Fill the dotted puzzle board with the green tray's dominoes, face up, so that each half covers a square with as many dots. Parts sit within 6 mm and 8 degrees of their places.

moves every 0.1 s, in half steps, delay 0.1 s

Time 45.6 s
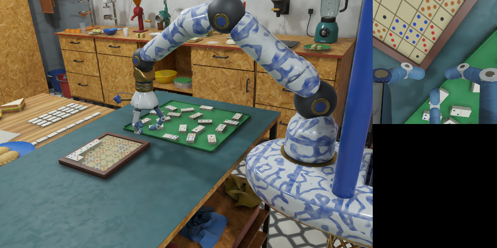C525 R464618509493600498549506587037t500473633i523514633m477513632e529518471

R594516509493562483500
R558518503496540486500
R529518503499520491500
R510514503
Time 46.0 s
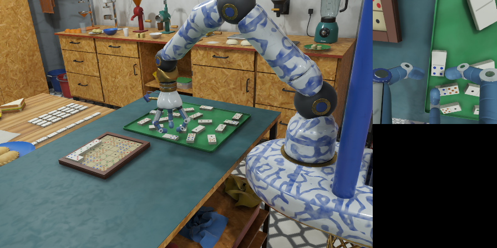C525 R484620510501600492583503555037t500473633i523514633m477513632e534513470

hold
hold
hold
R500508500
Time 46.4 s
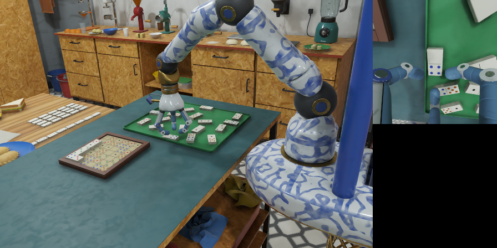C525 R486622511503600492585502553037t500473633i523514633m477513632e533514470

R500518500
R500522500
R500520500t500504500i497498500m502499501
R502512501t500506500i495497500m504498501
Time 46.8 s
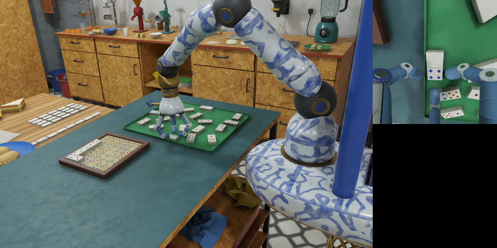C525 R486626511503600492585502553037t500473633i523514633m477513632e532515470

R500506500
Rt500501500i498499500m502499500
R500502500t500500499i497498498m502498498
Rt500501498i495496496m504498497
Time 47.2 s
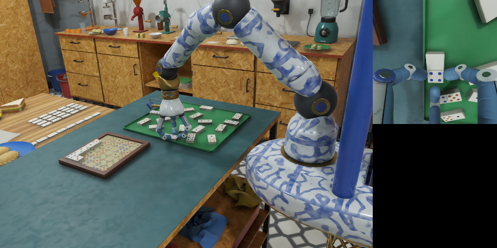C525 R486627511503600492585502553029t500478633i520512633m481511633e531516471

R500502500
Rt500503499i495496497m503498498
Ri496496498
Rm501499500
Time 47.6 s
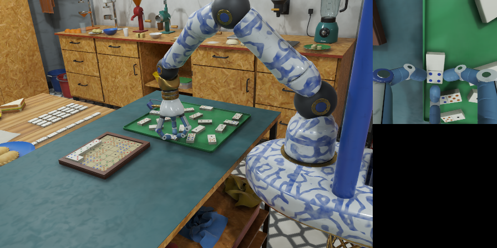C525 R486627511503600492585502553026t500477632i519512632m484509630e531516471

hold
hold
R500496500
R500488500500498500500
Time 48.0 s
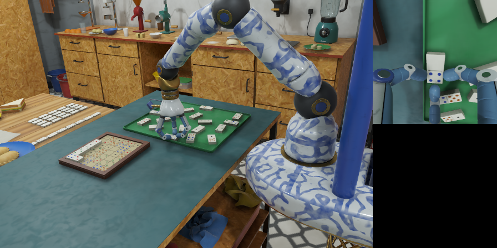C525 R486627511503600492585502553024t500478631i518511632m485509630e531516471

R497474497499494502500t500503499i496497498m501499500
R491462495499486502500t500502500i497498499
R476466488501470504500t500500502i502501502m498502502
R476482488501472504500
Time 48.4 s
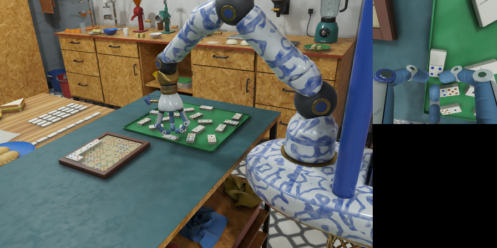C525 R484621510502600492580503560018t500481631i514508630m486508630e533514470

R489496494499488502500
hold
R500500500500500500500t500499500m498500501
R506502502501508498500t500494500i506504501m494503501
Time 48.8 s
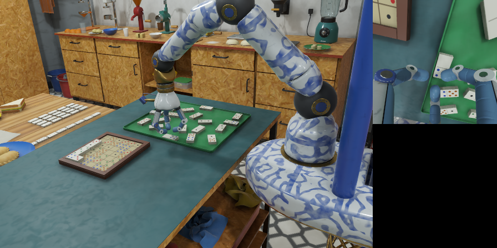C525 R482620509502600492574504567023t500480633i517510632m483510632e533514470

R511506506501522498500t500493500i506504500m493503500
R515510507499530496500m495503500
R517510507499528496500
R511506504501520498500
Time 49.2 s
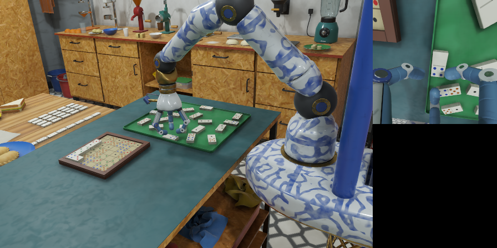C525 R484622510503600492584502555036t500474633i523513632m477513633e533514470

hold
hold
hold
R502510501500500500500
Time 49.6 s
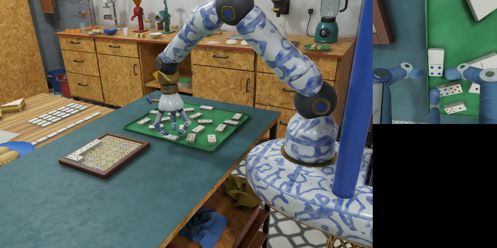C525 R485622510502600492587502549038t500473633i523513632m477513633e533514469

R502518501500502500500
R502520501
R502518501t500504500i498499500m502499500
R500514500t500507500i496498500m504498500
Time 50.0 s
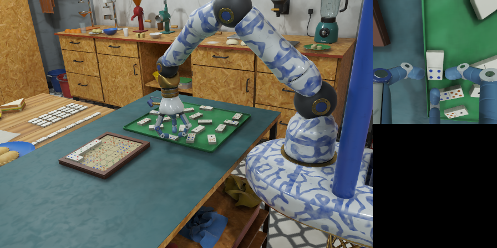C525 R486626510503600492587502548037t500473633i523513632m477513633e532515470

R500508500
Ri496497500m504497500
Rt500499499i498498499m501499499
R500502500t500501498i496496497m503498498
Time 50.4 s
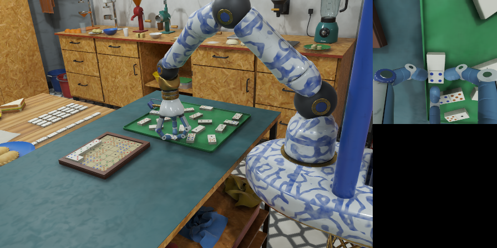C525 R486627510502600492587502548029t500478633i521513633m481511632e531516470

hold
Rt500502499i497497498
Rt500502500
hold
hold
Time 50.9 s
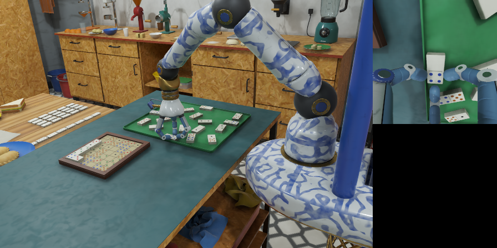C525 R485627510502600492587502548027t500478632i520513633m483509631e531516470

R500496500
R500488500i497496498
R497474497500496500500t500503499i496497498m501500500
R489462494501486503500i497498499m502499500
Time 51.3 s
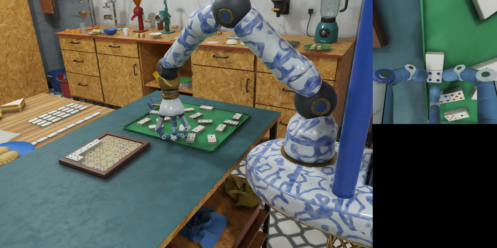C525 R485626510502600492587502548024t500479632i518510631m483509631e531515470

R476468488501468504500t500500501i500501502m499501502
R478484489499472504500t500501500i500500501m500500501
R489496494499488502500t500500501i501501502m499501502
hold
